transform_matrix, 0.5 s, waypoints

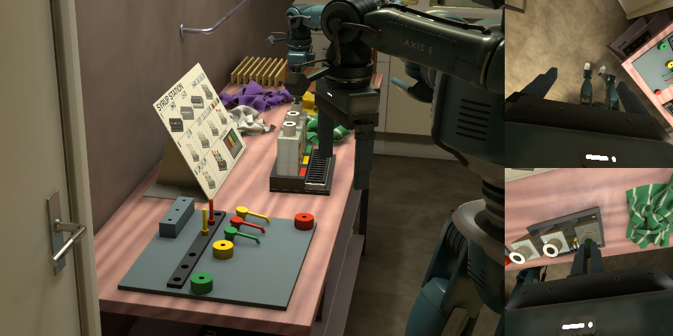R 93 -809 209, 0 0 -100, -48 -87 0, 8. L 436 202 438, 0 0 -100, 0 -100 0, 110. Base. Camera 909 1178 884, -30 -87 -39, -95 33 0
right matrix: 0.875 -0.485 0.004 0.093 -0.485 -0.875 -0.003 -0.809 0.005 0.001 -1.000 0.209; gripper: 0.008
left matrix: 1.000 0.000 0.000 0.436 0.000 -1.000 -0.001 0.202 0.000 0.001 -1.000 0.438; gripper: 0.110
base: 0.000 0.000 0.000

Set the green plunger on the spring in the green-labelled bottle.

right matrix: 0.875 -0.485 0.005 0.093 -0.485 -0.875 -0.004 -0.809 0.006 0.001 -1.000 0.206; gripper: 0.019
left matrix: 1.000 0.000 0.000 0.436 0.000 -1.000 0.000 0.202 0.000 0.000 -1.000 0.438
